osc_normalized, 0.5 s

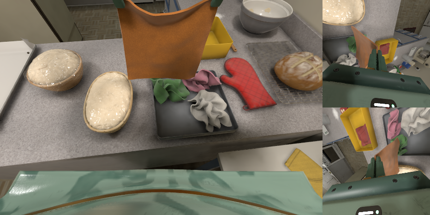R 474 -120 359, 50 4 -87, -86 -6 -50, 2. L 470 92 359, 49 -6 -87, 86 -10 49, 3. Base. Head 0 60. Camera 119 0 498, 50 0 -87, 0 -100 0

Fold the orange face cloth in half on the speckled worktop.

[0.000, -0.002, 0.000, 0.000, 0.000, 0.000, 1.00, 0.000, -0.002, 0.000, 0.000, 0.000, 0.000, 1.00, -0.016, 0.121, 0.010, 0.000, 0.000]
